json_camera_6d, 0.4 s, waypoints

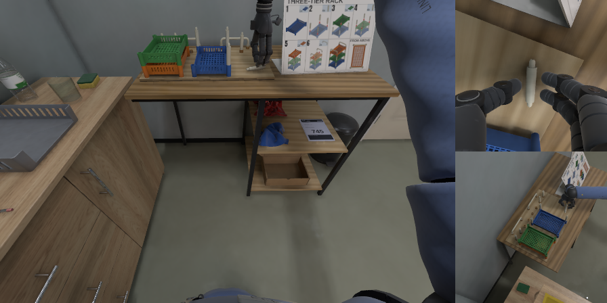R 141 -418 843, 1 69 72, 31 68 -66, 29, tips 0 -26 176, 15 25 177, -15 26 178. Base. Camera 379, 0 -69 -72
{"arm": {"position": [0.141, -0.418, 0.843], "rotation": [0.950, -0.233, 0.206, 0.311, 0.683, -0.661], "gripper": 0.029, "thumb": [0.000, -0.026, 0.176], "index": [0.015, 0.025, 0.177], "middle": [-0.015, 0.026, 0.178]}, "base": [0.000, 0.000, 0.000]}

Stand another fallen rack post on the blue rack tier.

{"arm": {"position": [0.142, -0.403, 0.859], "rotation": [0.950, -0.233, 0.206, 0.311, 0.684, -0.660], "gripper": 0.029, "thumb": [0.000, -0.026, 0.176], "index": [0.015, 0.025, 0.177], "middle": [-0.015, 0.026, 0.178]}, "base": [0.000, 0.000, 0.000]}
